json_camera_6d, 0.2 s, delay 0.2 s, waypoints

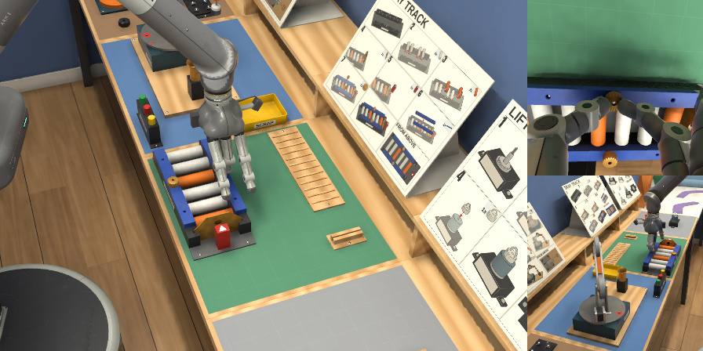R -95 -29 1727, 1 77 63, 37 59 -72, 9, tips 0 -19 174, 30 111 168, 0 14 175, -30 114 166. Base. Camera 1238, 1 -73 -68
{"arm": {"position": [-0.095, -0.029, 1.727], "rotation": [0.930, -0.242, 0.278, 0.368, 0.585, -0.722], "gripper": 0.009, "thumb": [0.000, -0.019, 0.174], "index": [0.030, 0.111, 0.168], "middle": [0.000, 0.014, 0.175], "ring": [-0.030, 0.114, 0.166]}, "base": [0.000, 0.000, 0.000]}

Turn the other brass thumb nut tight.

{"arm": {"position": [-0.096, -0.026, 1.729], "rotation": [0.993, -0.070, 0.095, 0.118, 0.626, -0.771], "gripper": 0.000, "thumb": [0.000, -0.001, 0.167], "index": [0.030, 0.110, 0.169], "middle": [0.000, -0.010, 0.164], "ring": [-0.030, 0.106, 0.171]}, "base": [0.000, 0.000, 0.000]}
